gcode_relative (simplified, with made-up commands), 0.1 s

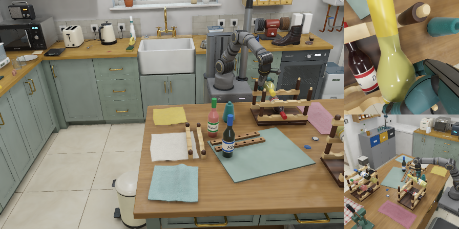R 410 196 203, -47 67 -57, 3 -63 -77, 49, tips 15 10 105, 20 70 105, 5 72 105. Base. Camera 1898 -340 908, -86 -2 -51, 0 100 -4

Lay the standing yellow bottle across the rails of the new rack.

G91 G1 X0.1 Y-0.3 Z-5.0 A-0.1 B0.3 C-0.1 S33.7
